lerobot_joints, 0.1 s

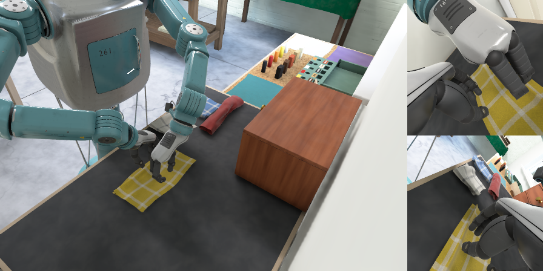R joints 81 54 -92 105 101 -47 -54, 453 -167 44, 11 0 -99, -3 100 0, 24, tips 15 27 124, 21 66 125, 4 66 125. L joints 83 -12 -91 43 100 -49 -44, 528 -165 45, 5 0 -100, -3 100 -1, 25, tips 15 -27 125, 21 -66 125, 4 -66 125. Torso joints 276. Base. Camera 925 -550 687, -43 61 -67, 78 62 6
{"right_j1.pos": 80.8, "right_j2.pos": 54.1, "right_j3.pos": -92.3, "right_j4.pos": 104.8, "right_j5.pos": 100.7, "right_j6.pos": -46.6, "right_j7.pos": -54.0, "right_grip.pos": 25, "right_thumb_x.pos": 15.2, "right_thumb_y.pos": 27.0, "right_thumb_z.pos": 124.5, "right_index_x.pos": 20.8, "right_index_y.pos": 66.3, "right_index_z.pos": 125.2, "right_middle_x.pos": 4.3, "right_middle_y.pos": 66.1, "right_middle_z.pos": 125.1, "left_j1.pos": 82.6, "left_j2.pos": -11.9, "left_j3.pos": -90.6, "left_j4.pos": 42.5, "left_j5.pos": 99.9, "left_j6.pos": -48.7, "left_j7.pos": -43.9, "left_grip.pos": 26, "left_thumb_x.pos": 15.4, "left_thumb_y.pos": -26.6, "left_thumb_z.pos": 124.8, "left_index_x.pos": 21.3, "left_index_y.pos": -66.2, "left_index_z.pos": 125.1, "left_middle_x.pos": 4.3, "left_middle_y.pos": -66.3, "left_middle_z.pos": 125.0, "t1.pos": 275.6, "forward.pos": 0.0, "left.pos": 0.0, "turn_left.pos": 0.0}

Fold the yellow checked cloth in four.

{"right_j1.pos": 80.8, "right_j2.pos": 54.1, "right_j3.pos": -92.3, "right_j4.pos": 104.7, "right_j5.pos": 100.7, "right_j6.pos": -46.5, "right_j7.pos": -54.0, "right_grip.pos": 34, "right_thumb_x.pos": 15.2, "right_thumb_y.pos": 21.5, "right_thumb_z.pos": 124.4, "right_index_x.pos": 20.9, "right_index_y.pos": 72.3, "right_index_z.pos": 125.2, "right_middle_x.pos": 4.3, "right_middle_y.pos": 72.1, "right_middle_z.pos": 125.1, "left_j1.pos": 82.5, "left_j2.pos": -11.9, "left_j3.pos": -90.7, "left_j4.pos": 42.6, "left_j5.pos": 99.8, "left_j6.pos": -48.6, "left_j7.pos": -43.8, "left_grip.pos": 34, "left_thumb_x.pos": 15.4, "left_thumb_y.pos": -21.6, "left_thumb_z.pos": 123.8, "left_index_x.pos": 21.3, "left_index_y.pos": -72.2, "left_index_z.pos": 125.1, "left_middle_x.pos": 4.3, "left_middle_y.pos": -72.3, "left_middle_z.pos": 125.0, "t1.pos": 275.5, "forward.pos": 0.0, "left.pos": 0.0, "turn_left.pos": 0.0}
